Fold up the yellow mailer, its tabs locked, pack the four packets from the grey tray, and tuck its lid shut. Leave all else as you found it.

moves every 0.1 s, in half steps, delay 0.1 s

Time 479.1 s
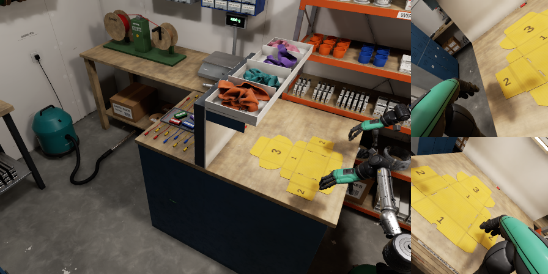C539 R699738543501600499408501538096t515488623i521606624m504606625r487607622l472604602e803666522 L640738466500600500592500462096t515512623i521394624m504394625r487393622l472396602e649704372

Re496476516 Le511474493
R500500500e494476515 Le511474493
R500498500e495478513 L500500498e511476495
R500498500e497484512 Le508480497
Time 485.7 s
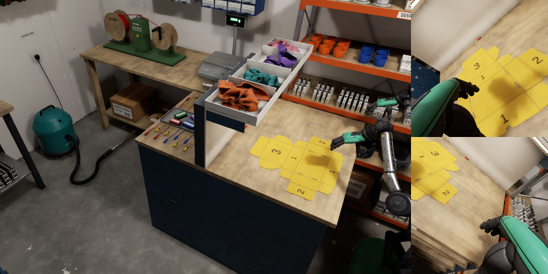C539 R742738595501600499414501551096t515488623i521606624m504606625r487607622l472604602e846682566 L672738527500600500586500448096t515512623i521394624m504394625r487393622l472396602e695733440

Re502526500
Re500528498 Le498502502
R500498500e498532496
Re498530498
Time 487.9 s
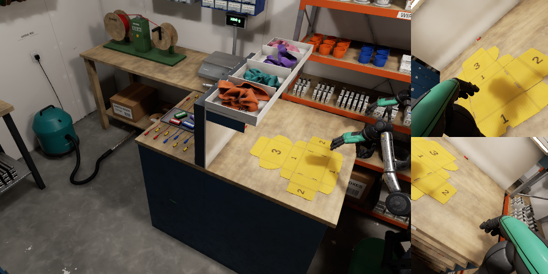C539 R742738595501600499414501551096t515488623i521606624m504606625r487607622l472604602e838718560 L672738527500600500586500448096t516512623i521394624m504394625r487393622l472396602e694733440

Lt558437483i504470481m500478494r498486495l496494496
Lt542416463i504471479m500466486r497473485l492487490
Lt498417454i504478480m500469483r496471481l491485487
Lt482448469m500479485l493489489
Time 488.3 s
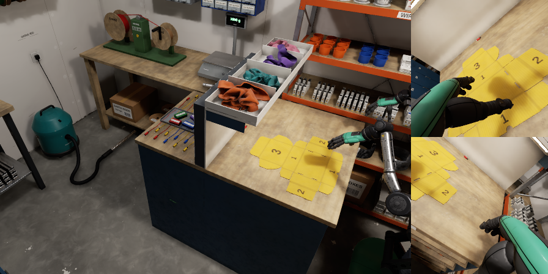C539 R742738595501600499414501551096t515488623i521606624m504606625r487607622l472604602e838718560 L672738527500600500586500448058t580435598i525363604m504362615r485371611l466387597e695733440

Lt482477486i501497496m501489490r498490491l496494493
Lt491493496i500499499r499496495l497495495
Lt494497499i500501500
Rt511507502i500505498m500502500
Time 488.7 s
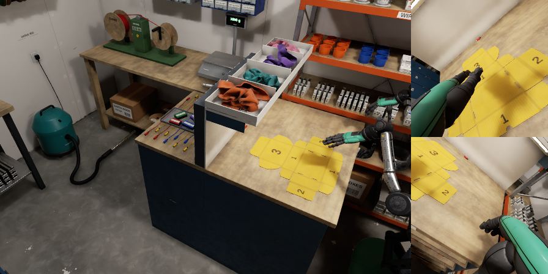C539 R742738595501600499414501551096t515488623i521606624m504606625r487607622l472604602e838718560 L672738527500600500586500448032t559399576i527356597m505347603r482356599l461381590e695733440

Rt543533499i502515493m500510498r499506498l499501499 Ll500498497
Rt558563483i504529481m500524494r498514495l496506496 Lt500499499i500499499
Rt542583463i505528479m500538483r497527485l492513490 Lt500499499l500499498
Rt498583454i504523479m500533480r496529481l491515487
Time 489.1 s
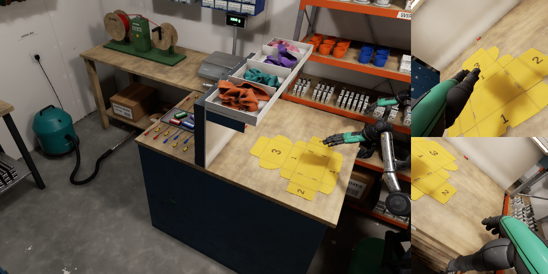C539 R742738595501600499414501551077t570534615i524627613m504626621r486618618l470607601e838718560 L672738527500600500586500448030t556397575i527357597m505346602r482355597l461377585e695733440

Rt482552469i502512488m501514489l493512488 Lt500500499
Rt481523487m501507492r498509492
Rt489507498i500502497r499503496l497504495
R498500500t494503499i500501499r500503496l498503496
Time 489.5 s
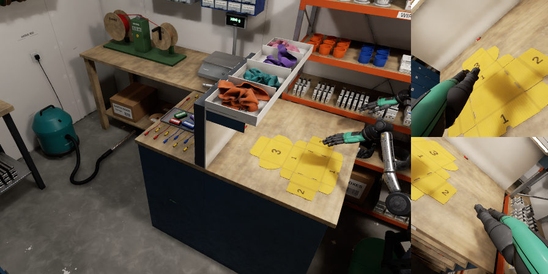C539 R742738595501600499414501551031t560601576i527642599m505651604r482644600l462619590e838718560 L672738527500600500586500448030t556396574i527356596m505346602r482355597l460377585e695733440

R484506498500498500500t496502499r500502498l499503496e499486512 L487508491500502500500t500500501
R466516494500494500500t500501499i500502497e507440533 L468520478500504498500e478498461
R443528490498490502500t499501499r500503497e502376559 L446536462502508496500e473502437
R421538483498488502500t500500499i500501499r500502497e474340572 L429548450504514496500e482508424
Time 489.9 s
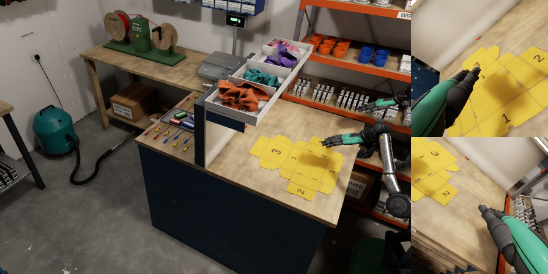C539 R738740595501600499413501549029t556604575i526642599m505653602r482645598l461619590e839705567 L668741524501600500584500446030t556396575i527356596m505346602r482355597l460377585e691733433

R406546480496486502500i500500499 L418558443504516496500e498518423
R396550477496486504500i500501499e391368561 L408562438504516496500e504516426
R390554478496486504500i500501498r500501498e374412547 L404566435505516494500
R386556476496484504500r500501498e370464534 L403564433506518497500
